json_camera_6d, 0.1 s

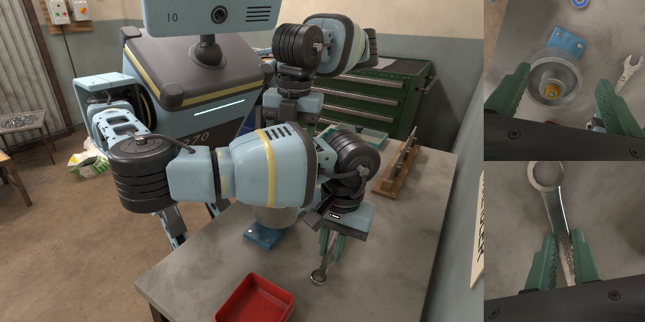R 170 174 549, 2 87 50, -85 -25 46, 17. L 102 -29 617, 1 86 51, 92 19 -34, 70. Base. Camera 1323, -1 -86 -50
{"right": {"position": [0.170, 0.174, 0.549], "rotation": [-0.526, 0.435, -0.731, -0.850, -0.250, 0.463], "gripper": 0.017}, "left": {"position": [0.102, -0.029, 0.617], "rotation": [0.389, -0.470, 0.792, 0.921, 0.189, -0.340], "gripper": 0.070}, "base": [0.000, 0.000, 0.000]}

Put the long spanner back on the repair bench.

{"right": {"position": [0.170, 0.188, 0.558], "rotation": [-0.519, 0.436, -0.736, -0.855, -0.246, 0.457], "gripper": 0.000}, "left": {"position": [0.102, -0.029, 0.617], "rotation": [0.389, -0.470, 0.792, 0.921, 0.189, -0.340], "gripper": 0.070}, "base": [0.000, 0.000, 0.000]}
